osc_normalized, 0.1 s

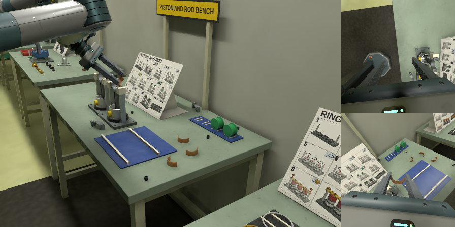R 679 -11 260, 67 -33 -67, -66 -68 -33, 51. L 501 380 329, 0 0 -100, 100 3 0, 100. Base. Camera 170 -1161 604, 52 76 -38, 83 -56 1

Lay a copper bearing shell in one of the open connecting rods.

[-0.025, 0.046, -0.012, -0.052, -0.056, 0.089, 0.36, 0.000, 0.000, 0.000, 0.000, 0.000, 0.000, -0.56, 0.000, 0.000, 0.000]
